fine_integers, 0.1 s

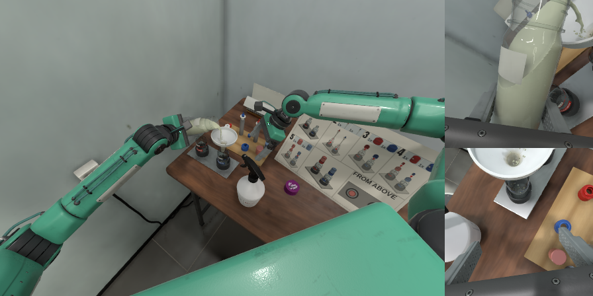R 529 -291 141, 12 45 -89, 96 -26 0, 110. L 658 -83 180, 59 -66 -48, -65 -3 -76, 55. Base. Head -18 49. Camera 129 -26 667, 62 -20 -76, -31 -95 0
52853,-29069,14125,-22238,-16972,-5427,10969,65750,-8261,17972,-15332,21157,-15507,5468,0,0,0,-3192,8615

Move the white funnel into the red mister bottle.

52832,-29073,14130,-22238,-16972,-5425,10969,65690,-8211,18167,-15090,21179,-15276,4460,9,1,3,-3192,8615
